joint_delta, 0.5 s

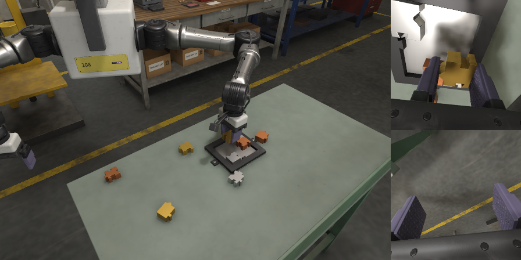R joints 85 47 -86 102 -93 91 -125, 529 -240 99, 0 0 -100, 0 -100 0, 94. L joints 81 76 -87 104 86 -85 -34, 461 463 65, 0 0 -100, -89 -45 0, 42. Torso joints 280. Base. Camera 1139 226 690, -75 12 -65, 16 99 0

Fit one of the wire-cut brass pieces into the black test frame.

R500500500500500500500500 L496499489498495514501490 B500500500
